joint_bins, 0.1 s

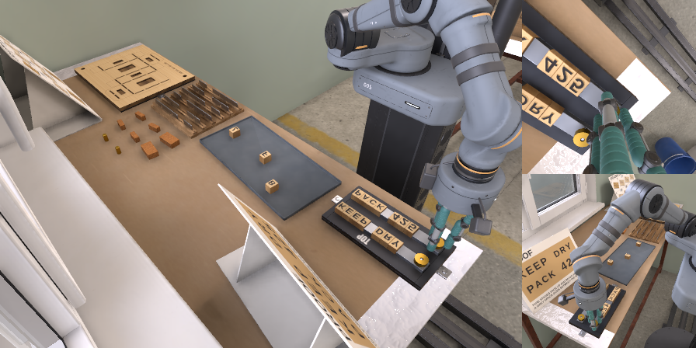R joints 25 -90 50 80 -15 60 143, 382 331 841, -3 -1 -100, -100 9 3, 24. Torso joints 723. Base. Camera 948 442 1474, -48 -55 -69, -74 68 -3

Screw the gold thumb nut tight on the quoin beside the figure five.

131 125 129 125 127 131 148 31 127 128 128 128
